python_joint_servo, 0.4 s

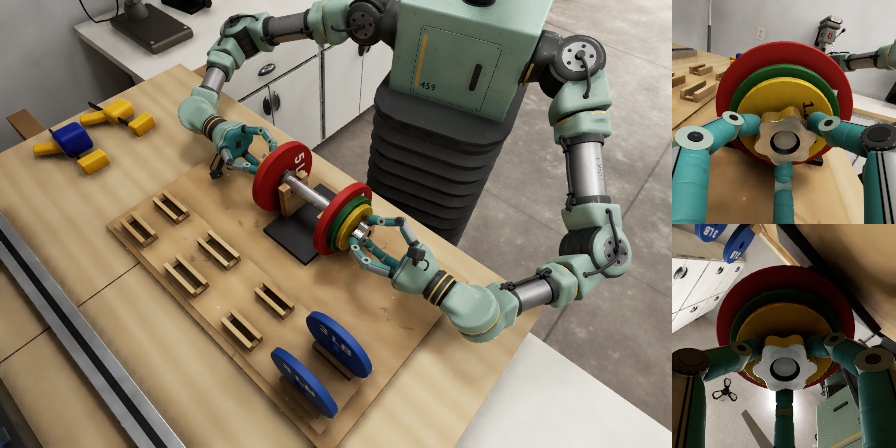R joints 7 72 -19 101 -34 69 -41, 421 -286 104, 26 97 0, -94 26 -23, 45, tips 0 -29 146, 27 14 146, -27 16 145. L joints 56 30 -61 81 -54 74 -150, 492 -20 103, -26 -97 0, -68 18 71, 45, tips 0 32 146, 25 -16 146, -26 -15 146. Torso joints 478. Base. Camera 910 119 738, -53 -26 -81, -45 89 1
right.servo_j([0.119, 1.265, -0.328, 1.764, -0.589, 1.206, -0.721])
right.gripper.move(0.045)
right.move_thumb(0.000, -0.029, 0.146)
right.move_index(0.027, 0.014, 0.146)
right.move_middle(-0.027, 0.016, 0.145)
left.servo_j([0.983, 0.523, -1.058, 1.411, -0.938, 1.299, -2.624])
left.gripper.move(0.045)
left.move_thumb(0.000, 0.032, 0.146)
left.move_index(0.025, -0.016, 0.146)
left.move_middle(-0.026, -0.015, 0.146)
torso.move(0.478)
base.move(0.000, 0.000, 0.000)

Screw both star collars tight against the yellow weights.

right.servo_j([0.105, 1.275, -0.322, 1.764, -0.579, 1.213, -0.726])
right.gripper.move(0.036)
right.move_thumb(0.000, -0.030, 0.146)
right.move_index(0.028, 0.014, 0.146)
right.move_middle(-0.028, 0.016, 0.145)
left.servo_j([0.976, 0.529, -1.053, 1.411, -0.936, 1.308, -2.638])
left.gripper.move(0.037)
left.move_thumb(0.000, 0.033, 0.146)
left.move_index(0.026, -0.017, 0.146)
left.move_middle(-0.027, -0.016, 0.146)
